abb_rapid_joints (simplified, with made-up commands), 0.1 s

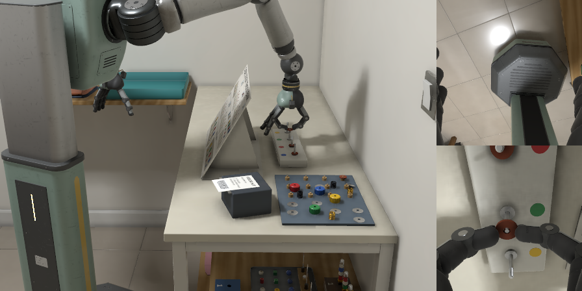R joints -66 136 14 80 -33 26 11, 542 -510 66, 0 0 -100, -45 89 0, 14, tips 0 -19 129, 23 82 143, 0 13 131, -23 91 139. L joints 94 36 -116 112 -67 -6 -106, 454 171 75, 0 0 -100, 0 -100 0, 126, tips 0 76 145, 23 -74 147, 0 -74 147, -23 -74 147. Torso joints 777. Base. Camera -1171 -1075 721, 83 41 -37, 44 -90 -1
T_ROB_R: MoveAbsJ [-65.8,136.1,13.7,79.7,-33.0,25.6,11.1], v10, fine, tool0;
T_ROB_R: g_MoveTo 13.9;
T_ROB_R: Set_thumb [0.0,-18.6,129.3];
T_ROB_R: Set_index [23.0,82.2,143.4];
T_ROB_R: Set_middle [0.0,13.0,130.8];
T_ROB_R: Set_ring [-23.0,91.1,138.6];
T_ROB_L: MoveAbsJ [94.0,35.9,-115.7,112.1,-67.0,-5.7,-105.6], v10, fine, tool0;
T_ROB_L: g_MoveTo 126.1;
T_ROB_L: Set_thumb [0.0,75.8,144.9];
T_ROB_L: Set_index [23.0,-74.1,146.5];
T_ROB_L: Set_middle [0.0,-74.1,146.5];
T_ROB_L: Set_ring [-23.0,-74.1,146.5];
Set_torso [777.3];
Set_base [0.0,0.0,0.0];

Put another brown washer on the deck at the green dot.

T_ROB_R: MoveAbsJ [-65.9,137.4,11.7,79.8,-30.5,26.0,12.7], v80, fine, tool0;
T_ROB_R: g_MoveTo 0.0;
T_ROB_R: Set_thumb [0.0,-15.3,126.9];
T_ROB_R: Set_index [23.0,82.1,143.5];
T_ROB_R: Set_middle [0.0,7.3,127.7];
T_ROB_R: Set_ring [-23.0,91.2,138.8];
T_ROB_L: MoveAbsJ [93.9,36.0,-115.7,112.1,-67.0,-5.7,-105.7], v10, fine, tool0;
Set_base [-0.1,-0.1,0.0];
